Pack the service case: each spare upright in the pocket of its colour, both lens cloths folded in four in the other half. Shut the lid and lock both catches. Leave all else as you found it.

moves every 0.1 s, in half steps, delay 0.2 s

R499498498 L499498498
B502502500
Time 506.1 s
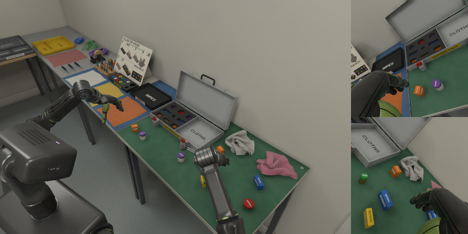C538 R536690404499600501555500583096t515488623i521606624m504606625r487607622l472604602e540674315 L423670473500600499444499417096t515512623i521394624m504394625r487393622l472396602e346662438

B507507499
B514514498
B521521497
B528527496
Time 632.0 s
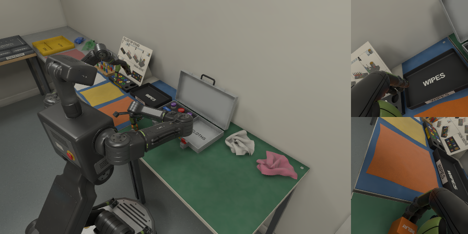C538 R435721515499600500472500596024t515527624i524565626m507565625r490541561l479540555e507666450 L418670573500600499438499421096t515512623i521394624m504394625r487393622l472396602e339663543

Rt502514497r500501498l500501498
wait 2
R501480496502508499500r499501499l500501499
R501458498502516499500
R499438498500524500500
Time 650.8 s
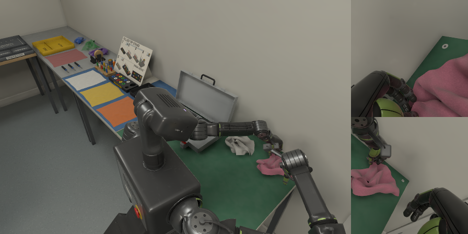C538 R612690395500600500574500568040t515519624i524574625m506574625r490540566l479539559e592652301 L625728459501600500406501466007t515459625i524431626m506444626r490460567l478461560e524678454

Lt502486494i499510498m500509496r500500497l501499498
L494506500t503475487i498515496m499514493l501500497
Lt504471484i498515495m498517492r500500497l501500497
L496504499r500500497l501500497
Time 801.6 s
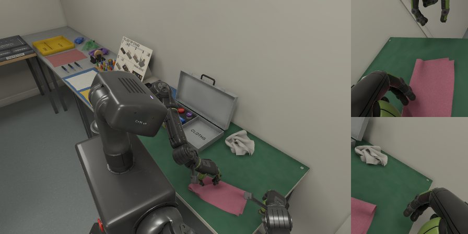C538 R584705374491595530562482577041t515519624i524574625m506575625r490540566l479539559e559666265 L535709402502600503401502484036t515478624i523427626m506428625r490460566l479461560e482633463

R530486496490498494500 L540498493498530501500e512476492
R528486496490498494500 L540498493498530501500
R528484496490498492500 L539498491498530501500
R528486496490498492500 L540498493500530500500
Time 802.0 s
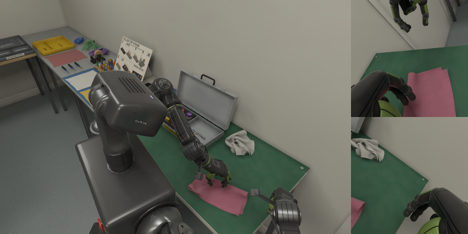C538 R591702373495597522559485579041t515519624i524574625m506575625r490540566l479539559e562663268 L544709400501600501400501506036t515479624i523427626m506428625r490460566l479461560e483629463

R530484496490498492500 L540496493500530500500
R530486496490498492500 L540496493498530501500
R528486496490498492500 L539498491498530501500
R524488496492498494500 L535498492498526501500
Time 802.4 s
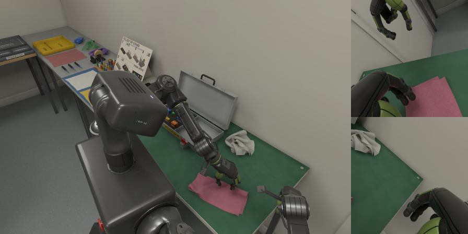C538 R598700372499599515557488581041t515519624i524574625m506575625r490540566l479539559e564660271 L553709398500600501404500529036t515479624i523427626m506428625r490460566l479461560e488623460

R520488497492498494500 L529496494500522500500
R514490498495498495500 L522496496500516500500e526476472
R510490499497498497500 L514498498500512500500e517486481
L506498500e509494489
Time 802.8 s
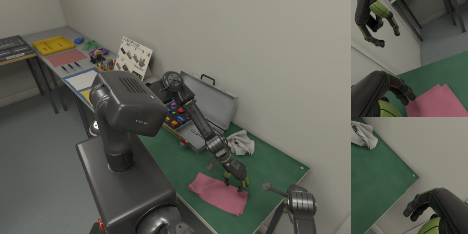C538 R604698371504600508555491583041t515519624i524574625m506575625r490540566l479539559e566658273 L561709397500600500411500546036t515479624i523427626m506428625r490460566l479461560e495616453

hold
hold
hold
hold
hold
